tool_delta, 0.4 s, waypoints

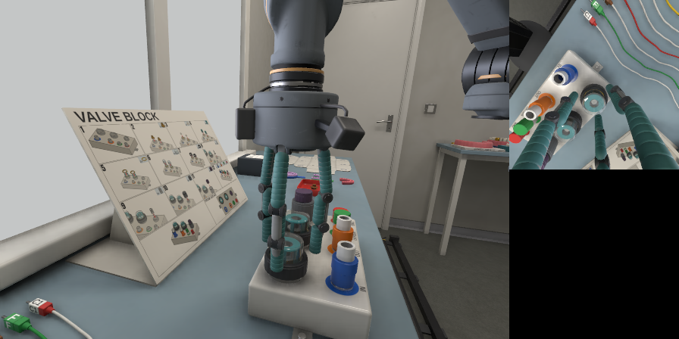R 50 176 314, 1 100 0, -40 0 -92, 66. Camera 269, 1 22 97, 100 -3 0

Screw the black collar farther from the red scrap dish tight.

R500501500500500500467
